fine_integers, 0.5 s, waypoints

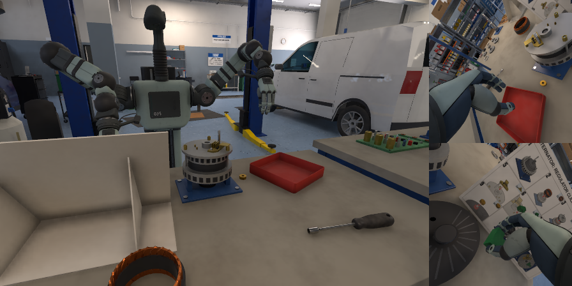R 542 -192 102, 1 0 -100, 100 1 1, 33, tips 13 16 104, 21 62 105, 6 62 105, -8 36 47. L 500 311 242, 1 -1 -100, -97 25 -1, 35, tips 12 -16 105, 20 -63 105, 5 -63 105, -8 -34 56. Base. Camera 1184 -107 384, -89 30 -33, 32 95 1
54214,-19224,10211,22060,22327,117,3342,1301,1577,10442,2053,6173,10523,590,6186,10542,-827,3570,4689,49968,31118,24205,19185,-24838,227,3476,1220,-1582,10482,1951,-6318,10535,531,-6318,10542,-849,-3396,5574,0,0,0

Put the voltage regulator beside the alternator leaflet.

53773,-24193,2616,22060,22315,120,1864,1763,5569,8661,1787,4006,9827,447,4015,9685,-825,3573,4681,49953,31041,24300,19190,-24843,231,3430,1230,-1599,10482,1947,-6315,10537,528,-6244,10556,-847,-3397,5582,-8,-2,-2
